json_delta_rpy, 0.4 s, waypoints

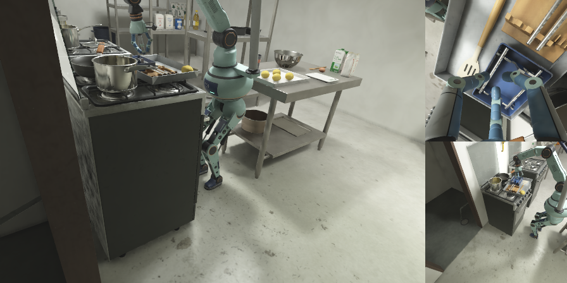R 488 -30 1023, -20 -1 -98, 97 12 -20, 26, tips 0 -21 146, 18 11 147, -18 10 147. Base. Camera 1078 1317 1314, -56 -67 -49, -80 60 10

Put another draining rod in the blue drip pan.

{"arm": {"position": {"x": -17.5, "y": 147.5, "z": -5.6}, "rotation": {"roll": 3.3, "pitch": -28.2, "yaw": -0.9}, "thumb": {"thumb_x": 0.0, "thumb_y": 0.4, "thumb_z": 0.0}, "index": {"index_x": -0.5, "index_y": -0.6, "index_z": 0.1}, "middle": {"middle_x": -0.1, "middle_y": 0.0, "middle_z": 0.0}}}
